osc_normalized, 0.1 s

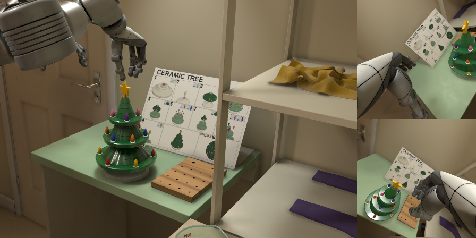R 604 -239 358, 1 1 -100, 94 35 1, 29, tips 15 28 134, 26 73 135, 7 74 135, -11 43 71. L 539 93 316, 0 -1 -100, -100 2 0, 104, tips 8 17 129, 25 -119 131, 7 -120 132, -12 -121 128. Base. Camera 86 -1229 655, 54 76 -36, 82 -57 2

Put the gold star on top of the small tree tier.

[-0.025, -0.054, 0.004, 0.000, 0.000, 0.000, 0.44, 0.000, 0.000, 0.000, 0.000, 0.000, 0.000, 0.000, 0.000, 0.000, 0.000, 0.000, 0.000, 0.000, 0.000, 0.000, 0.000, 0.000, 0.000, -1.00, 0.000, 0.000, 0.000, 0.000, 0.000, 0.000, 0.000, 0.000, 0.000, 0.000, 0.000, 0.000, 0.000, 0.000, 0.000]
